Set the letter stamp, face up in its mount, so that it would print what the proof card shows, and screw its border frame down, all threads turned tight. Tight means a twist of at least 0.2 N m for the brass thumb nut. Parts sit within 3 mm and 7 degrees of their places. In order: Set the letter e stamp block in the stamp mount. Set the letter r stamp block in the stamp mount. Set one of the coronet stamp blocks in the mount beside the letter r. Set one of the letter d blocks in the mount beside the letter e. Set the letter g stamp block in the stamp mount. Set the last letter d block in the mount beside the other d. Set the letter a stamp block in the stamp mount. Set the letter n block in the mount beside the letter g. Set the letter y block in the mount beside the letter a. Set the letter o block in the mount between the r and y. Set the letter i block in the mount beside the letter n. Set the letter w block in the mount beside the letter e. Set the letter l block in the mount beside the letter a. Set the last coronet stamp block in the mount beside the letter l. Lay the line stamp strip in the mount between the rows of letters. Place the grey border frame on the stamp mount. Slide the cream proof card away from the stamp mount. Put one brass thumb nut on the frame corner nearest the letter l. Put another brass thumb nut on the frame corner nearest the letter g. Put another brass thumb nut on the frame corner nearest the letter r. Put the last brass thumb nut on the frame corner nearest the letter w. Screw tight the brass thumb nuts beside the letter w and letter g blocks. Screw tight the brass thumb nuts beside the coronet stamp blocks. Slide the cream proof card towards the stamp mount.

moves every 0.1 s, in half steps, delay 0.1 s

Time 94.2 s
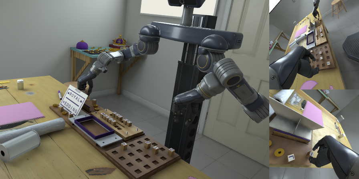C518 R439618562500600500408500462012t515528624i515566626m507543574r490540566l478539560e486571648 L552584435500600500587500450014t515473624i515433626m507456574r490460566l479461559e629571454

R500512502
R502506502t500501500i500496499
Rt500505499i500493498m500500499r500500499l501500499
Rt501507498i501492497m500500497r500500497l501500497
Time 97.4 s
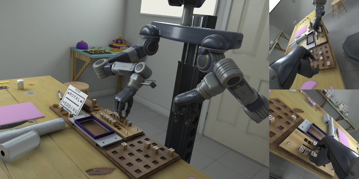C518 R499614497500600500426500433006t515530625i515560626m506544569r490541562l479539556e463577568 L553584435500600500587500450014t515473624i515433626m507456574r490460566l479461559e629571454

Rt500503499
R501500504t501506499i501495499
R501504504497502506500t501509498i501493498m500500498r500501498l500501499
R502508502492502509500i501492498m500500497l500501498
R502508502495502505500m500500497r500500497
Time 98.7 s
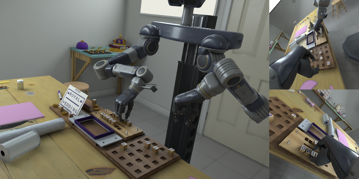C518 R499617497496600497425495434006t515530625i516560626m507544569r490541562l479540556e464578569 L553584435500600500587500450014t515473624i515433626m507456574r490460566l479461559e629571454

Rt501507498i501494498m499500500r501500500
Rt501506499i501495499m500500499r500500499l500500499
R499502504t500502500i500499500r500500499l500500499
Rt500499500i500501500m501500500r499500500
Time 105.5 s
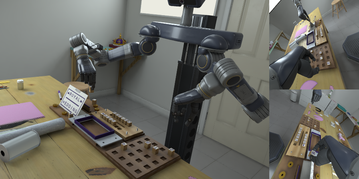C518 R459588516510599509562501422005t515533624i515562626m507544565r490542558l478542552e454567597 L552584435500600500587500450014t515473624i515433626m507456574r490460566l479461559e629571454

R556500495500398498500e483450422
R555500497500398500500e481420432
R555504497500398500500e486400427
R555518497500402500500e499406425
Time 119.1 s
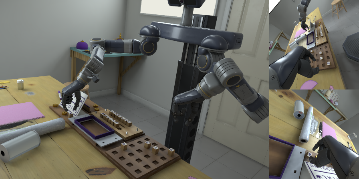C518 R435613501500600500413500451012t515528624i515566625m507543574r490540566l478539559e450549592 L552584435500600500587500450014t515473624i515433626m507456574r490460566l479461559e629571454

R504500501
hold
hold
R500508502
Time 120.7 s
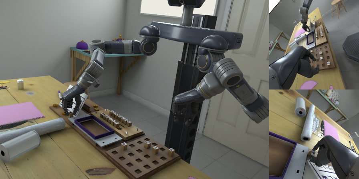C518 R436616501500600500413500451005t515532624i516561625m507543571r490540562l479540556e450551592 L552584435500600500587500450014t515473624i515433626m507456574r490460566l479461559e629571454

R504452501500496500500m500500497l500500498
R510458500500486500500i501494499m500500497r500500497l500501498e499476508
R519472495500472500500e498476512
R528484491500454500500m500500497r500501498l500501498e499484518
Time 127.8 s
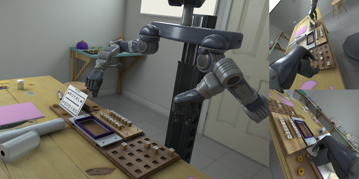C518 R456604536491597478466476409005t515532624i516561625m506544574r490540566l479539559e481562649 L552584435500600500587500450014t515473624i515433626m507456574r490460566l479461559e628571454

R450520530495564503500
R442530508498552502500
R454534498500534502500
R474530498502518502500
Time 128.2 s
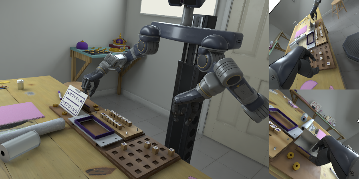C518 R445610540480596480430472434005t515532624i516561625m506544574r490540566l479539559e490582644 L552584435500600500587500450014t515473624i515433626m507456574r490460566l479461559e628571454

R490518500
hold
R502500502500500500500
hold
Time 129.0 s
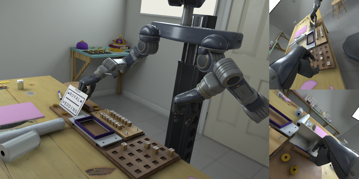C518 R443614540479596482429472436005t515532624i516561625m506544574r490540566l479539559e491585642 L552584435500600500587500450014t515473624i515433626m507456574r490460566l479461559e628571454

R494524497t500503500i500498500
R496522497t500505500i500497500
R496516499i500497500
R498508500t500504500i500496500
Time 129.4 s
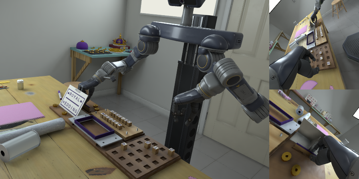C518 R442619539479596481429472436000t515536624i516559625m506544574r490540566l479539559e492587641 L552584435500600500587500450014t515473624i515433626m507456574r490460566l479461559e628571454

Rt500504500i500496500
Rt500504500
Rt500501500i500497500
Rt500503499i500496499m500500499r500500499
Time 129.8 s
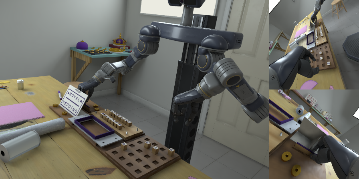C518 R442619539479596481429472436000t515538625i516556626m506543574r490540566l479539559e492587641 L552584435500600500587500450014t515473624i515433626m507456574r490460566l479461559e628571454

Rt500506497i501493497m500500497r500500497l500500498
R503498505t501507497
R507494507t501509498i501493498m500500497r500500497l501500497
R509490508m500500497r500500497
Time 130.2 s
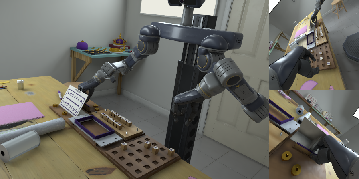C518 R442619539479596481429472436000t515539624i516555625m506544571r490540563l479539557e493587642 L552584435500600500587500450014t515473624i515433626m507456574r490460566l479461559e628571454

R509488508m500500497r500500497l501500498
R507480507m500500497r500500497l500500498
R507474507
R505472505t501507497m500500497r500501498l500501498
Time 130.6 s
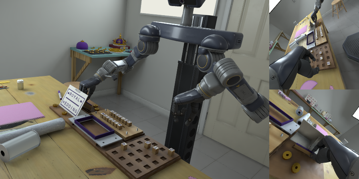C518 R444614541479596481429472436000t515539625i516555626m506544568r490540560l479539554e493586643 L552584435500600500587500450014t515473624i515433626m507456574r490460566l479461559e628571454

R508470503
R531466509e498486510
R556464518m500501498r499501499l500501499
R572474518e523492518
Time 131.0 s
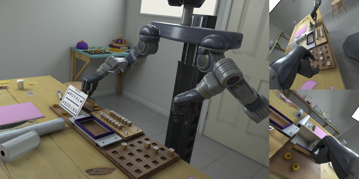C518 R452607543479596481429472436000t515539624i516554625m506545565r490541558l479541553e493583645 L552584435500600500587500450014t515473624i515433626m507456574r490460566l479461559e628571454

R575488511502500498500e507486517
R564496485505500497500e475508479
R549498454505502495500e447542430
R544500432507502495500e433560391
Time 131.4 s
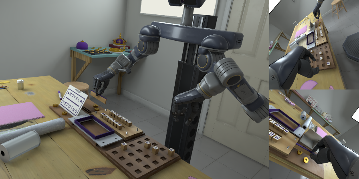C518 R465606537481597484427476436000t515539624i516554625m506545564r490542558l478541553e490586640 L552584435500600500587500450014t515473624i515433626m507456574r490460566l479461559e628571454

R546500423509502493500e436560365
R548498421509502493500e448550355
R552498422509502493500e460536355
R552500422509502493500e468518356
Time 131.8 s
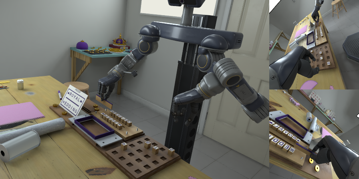C518 R474606522485599491426483435000t515539624i516554625m506545564r490542558l478541553e478597610 L552584435500600500587500450014t515473624i515433626m507456574r490460566l479461559e628571454

R553500418509502493500e471502359
R553500418507502495500e482490367
R552502420507500495500e492484381
R544506432507500495500
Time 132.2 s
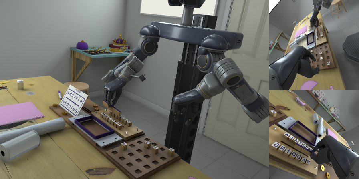C518 R485607505490599498424491436000t515539624i516554625m506545564r490542558l478541553e474595581 L552584435500600500587500450014t515473624i515433626m507456574r490460566l479461559e628571454

R530516456
R516522478500500498500
R507522493
R502516500
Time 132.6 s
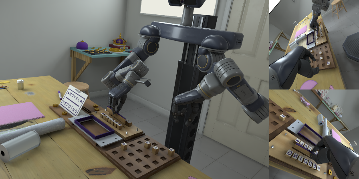C518 R489611498492600500423494436000t515539624i516554625m506545564r490542558l478541553e476595575 L553584435500600500587500450014t515473624i515433626m507456574r490460566l479461559e628571454

hold
hold
hold
R499504504493500507500
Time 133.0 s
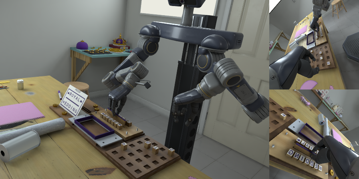C518 R489612498492600500423494436000t515539624i516554625m506545564r490542558l478541553e476596575 L553584435500600500587500450014t515473624i515433626m507456574r490460566l479461559e628571454

R501508506486498512500
R503506507488498508500
R501506504
R500506500
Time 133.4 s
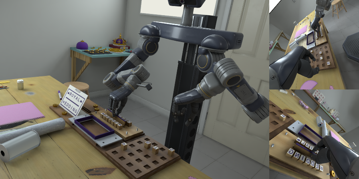C518 R489614498486599493425485436000t515539624i516554625m506545564r490542558l478541553e477598580 L553584435500600500587500450014t515473624i515433626m507456574r490460566l479461559e628571454

R500508500
R502506500
R502506502498500498500
R499506504495500495500
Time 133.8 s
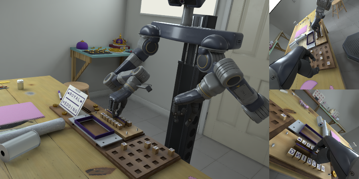C518 R490616498487599492424485436000t515539624i516554625m506545564r490542558l478541553e478599581 L553584435500600500587500450014t515473624i515433626m507456574r490460566l479461559e628571454

R497506506493500495500e500504522
hold
R499500504498500498500
hold
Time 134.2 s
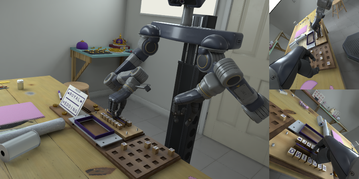C518 R489616498490599490424486437000t515539624i516554625m506545564r490542558l478541553e478599584 L552584435500600500587500450014t515473624i515433626m507456574r490460566l479461559e628571454

hold
R500500502t501506498i501495498r500501499
Rt500502500i500498500r500500499
Rt500499500i500501500r500499500
R500496502t500498500i500502500r500500501
R502486502t500497500i500503500
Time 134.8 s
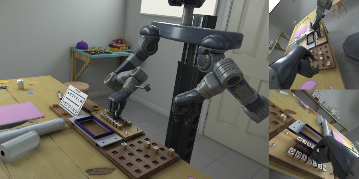C518 R489616498490599490424486437000t515537624i516556626m506545564r490541558l479541552e478599584 L553584435500600500587500450014t515473624i515433626m507456574r490460566l479461559e628571454

R500476500i500502500
R489472492502500498500i499502500m500500501r500500501l500500501
R473472477505498497500m500500502r500498503l500498502
R453482455505498495500m500498505r500499505l501497503
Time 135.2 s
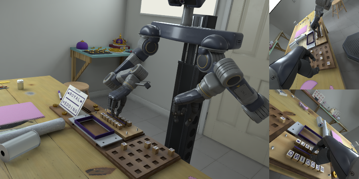C518 R488612496491599491424487436001t515535625i516557626m506545565r490542559l478541553e476597579 L553584435500600500587500450014t515473624i515433626m507456574r490460566l479461559e628571454

R436494438508496491500i500501500m500499504l501498503e472462463
R427498431510496490500r500500504l501499503e469456458
R428498433508496491500m500500502r500500502e475458457
R446502450505496493500m500500502r500500502l500500502
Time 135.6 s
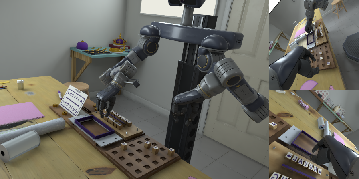C518 R472610481498600498425497434001t515535625i516559626m506544569r490540565l479538557e470588570 L552584435500600500587500450014t515473624i515433626m507456574r490460566l479461559e628572454

R467506470503498496500m500500502
R484508489m500500502r500500501
R496510499500500500500m500500502l500501501
Rm500500502
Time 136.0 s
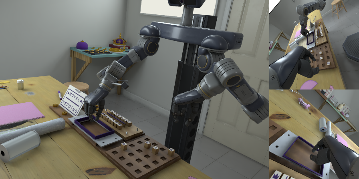C518 R468612477500600500426500433001t515535625i516559626m506543572r490540566l479538558e470586567 L553584435500600500587500450014t515473624i515433626m507456574r490460566l479461559e629572454

R500502502m500500502
hold
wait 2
Rt500495501i500507501m500500504
Rt499481503i500522503m499505523
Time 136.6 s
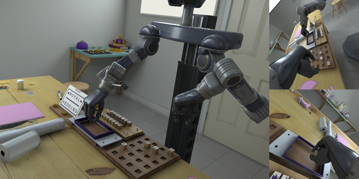C518 R468612477500600500426500433001t515535625i516559626m506543574r490540566l479539559e470586568 L553584435500600500587500450014t515473624i515433626m507456574r490460566l479461559e629572454

Rt500465501i502531502m497528544
Rt500460498i506536498m498549544
Rt501470496i507527496m500555527
Ri506516496m503534507
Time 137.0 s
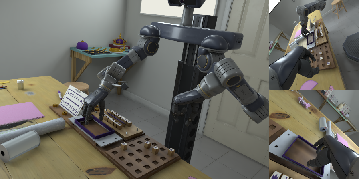C518 R468612477500600500426500433085t515494625i521600626m504587625r490540566l479539559e470586568 L552584435500600500587500450014t515473624i515433626m507456574r490460566l479461559e629572454

Rm502519500
hold
hold
hold
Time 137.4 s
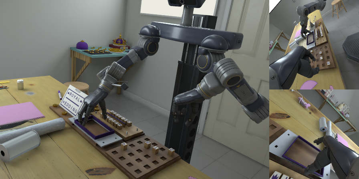C518 R468612477500600500426500433096t515488623i523603625m506606625r490540566l479539559e470586568 L553584435500600500587500450014t515473624i515433626m507456574r490460566l479461559e629572454

hold
hold
R502508502
R502518502
R500524502
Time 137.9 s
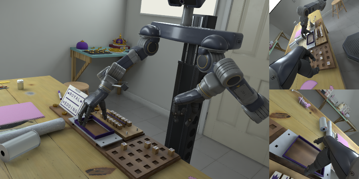C518 R468615477500600500426500433096t515488623i523603625m506606625r490540566l479539559e470587568 L553584435500600500587500450014t515473624i515433626m507456574r490460566l479461559e629572454

R500524502t500508501i500498500m500495500
R500520502t500509501i500497500m500494500
R499516504i500501500m500494500
Rt500502501i500503499m500494500
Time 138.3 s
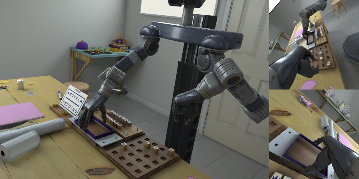C518 R468618477500600500426500433095t515492623i523602626m506601625r490540566l479539559e471589569 L553584435500600500587500450014t515473624i515433626m507456574r490460566l479461559e628571454

Rt500511503i500497501m500496501
R500506502t500520503i500491502m500492501r500500497l500500498
Rt500529503i500488503m500489501l501500497
Rr500500497
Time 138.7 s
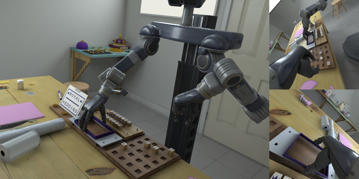C518 R468619477500600500426500433094t515492624i524602625m506601625r490540564l479539558e471589569 L553584435500600500587500450014t515473624i515433626m507456574r490460566l479461559e628572454

R500502502r500500497l501501497
R500492502t500526502i499488503r500500497
R502480502l500500498
R510456504t501525502i499487503m500488500r500500497l500500498e488480488
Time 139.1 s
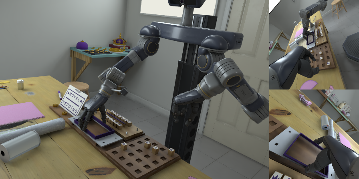C518 R468617477500600500426500433094t515493624i524603625m506601625r490540560l479540555e471589569 L552584435500600500587500450014t515473624i515433626m507456574r490460566l479461559e628572454

R523436508e487474482
R546430514r500501497l500501498e494478477
R570436518e501482470
R582440520e506482463
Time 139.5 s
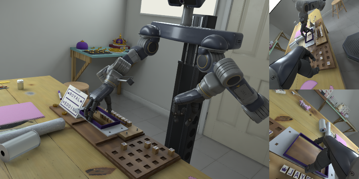C518 R477604479500600500426500433094t515493624i524603625m506601625r490541557l479541552e470584564 L553584435500600500587500450014t515473624i515433626m507456574r490460566l479461559e629571454

R583442522r499501499l500501499e509482457
R585444523e514480452
R585450525e519480448
R570464532r500501499e514486464
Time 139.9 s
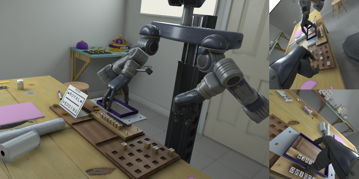C518 R496592484500600500426500433094t515493624i524603625m506601625r490542557l478542551e473580554 L553584435500600500587500450014t515473624i515433626m507456574r490460566l479461559e629571454

R544478542e484468489
R495490550e448454530
R453500551e434458564
R442516543e442468575
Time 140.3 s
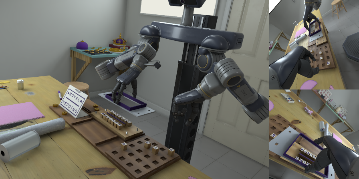C518 R496590493500600500426500433094t515493624i524603625m506601625r490542556l478542551e465573559 L553584435500600500587500450014t515473624i515433626m507456574r490460566l479461559e628571454

R454528531e456476568
R477540518e480496547
R493548507e497516530
R502552502e505524521
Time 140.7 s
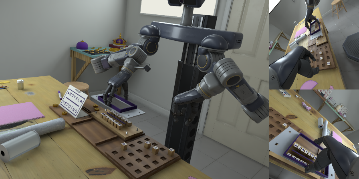C518 R490598497500600500426500433094t515493624i524603625m506601625r490542556l478542551e459572570 L552584435500600500587500450014t515473624i515433626m507456574r490460566l479461559e629571454

R500552502e505524519
R500550502e505524517
R500546502e507522515
R502536502e506516513
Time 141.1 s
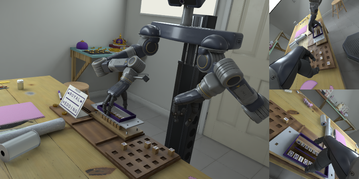C518 R490610497500600500426500433094t515493624i524603625m506601625r490542556l478542551e461577574 L552584435500600500587500450014t515473624i515433626m507456574r490460566l479461559e629571454

R502522502
R500510502
hold
hold
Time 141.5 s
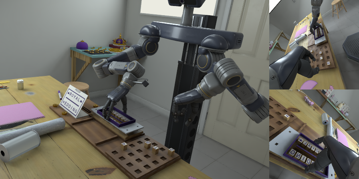C518 R490613497500600500426500433094t515493624i524603625m506601625r490542556l478542551e461578575 L552584435500600500587500450014t515473624i515433626m507456574r490460566l479461559e629571454

hold
R499498504
R501500504498500500500
R501504504
R500506502
R500508502t502524502i499486503
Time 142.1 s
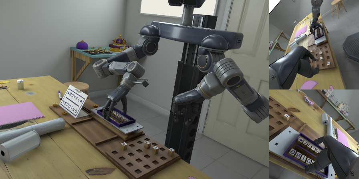C518 R490614497500600500426500433094t515493624i524603625m506601625r490542556l478542551e462579576 L552584435500600500587500450014t515473624i515433626m507456574r490460566l479461559e629571454

R500510502
R502510502
R502508502
R500504502
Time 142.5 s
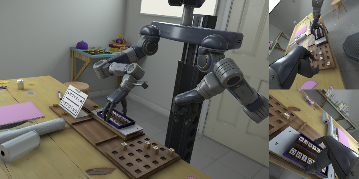C518 R490616497500600500426500433094t516493624i523602626m506601625r490542556l478542551e462580576 L552584435500600500587500450014t515473624i515433626m507456574r490460566l479461559e629571454

R500502502
hold
Rt500525502
hold
